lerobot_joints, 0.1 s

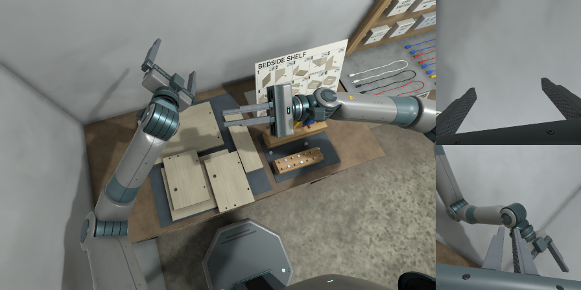R joints 62 49 -75 121 -13 15 -127, 530 12 1331, 12 99 8, 84 -14 53, 16. L joints 47 25 -42 111 14 -63 -11, 789 86 1280, 90 -31 -30, 43 56 71, 128. Torso joints 928. Base. Camera 301 112 1810, 33 -11 -94, -31 -95 0
{"right_j1.pos": 62.0, "right_j2.pos": 49.4, "right_j3.pos": -75.5, "right_j4.pos": 120.5, "right_j5.pos": -12.7, "right_j6.pos": 15.0, "right_j7.pos": -127.4, "right_grip.pos": 13, "left_j1.pos": 46.8, "left_j2.pos": 25.0, "left_j3.pos": -41.6, "left_j4.pos": 111.0, "left_j5.pos": 14.0, "left_j6.pos": -63.5, "left_j7.pos": -11.4, "left_grip.pos": 100, "t1.pos": 928.0, "forward.pos": 0.0, "left.pos": 0.0, "turn_left.pos": 0.0}

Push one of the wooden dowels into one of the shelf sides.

{"right_j1.pos": 58.3, "right_j2.pos": 48.3, "right_j3.pos": -78.5, "right_j4.pos": 124.1, "right_j5.pos": -10.5, "right_j6.pos": -6.3, "right_j7.pos": -123.8, "right_grip.pos": 13, "left_j1.pos": 41.9, "left_j2.pos": 25.0, "left_j3.pos": -37.5, "left_j4.pos": 112.5, "left_j5.pos": 18.1, "left_j6.pos": -74.4, "left_j7.pos": -2.9, "left_grip.pos": 100, "t1.pos": 928.1, "forward.pos": 0.0, "left.pos": 0.0, "turn_left.pos": 0.0}
